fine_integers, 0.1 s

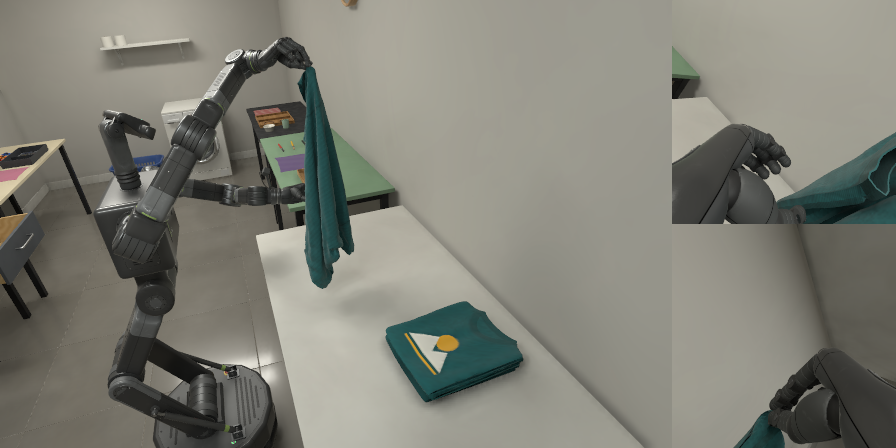R 571 -76 1650, 68 -56 -47, 37 -30 88, 0, tips 16 37 125, 21 50 126, 8 48 125, -11 42 119, -28 49 109. L 580 8 1182, 69 -70 -18, -71 -70 0, 44, tips 15 -17 124, 21 -76 126, 4 -76 125, -12 -77 122, -28 -79 109. Base. Camera 317 -1280 1817, 21 84 -50, 96 -28 -7
57117,-7581,165036,19034,9036,5310,0,1596,3713,12548,2137,4982,12551,784,4831,12533,-1128,4247,11917,-2799,4874,10906,57991,758,118180,19301,-8053,16093,4400,1490,-1721,12431,2097,-7638,12562,414,-7603,12507,-1240,-7723,12166,-2752,-7914,10900,0,0,0

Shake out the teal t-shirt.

57098,-7580,165064,19026,9029,5315,11,2010,7899,10225,1838,2651,11369,468,3730,11933,-1125,4234,11910,-2786,4910,10904,58307,622,118259,19272,-8088,16079,4364,1527,-1687,12414,2091,-7589,12564,410,-7596,12511,-1243,-7721,12163,-2755,-8004,10893,0,-6,3
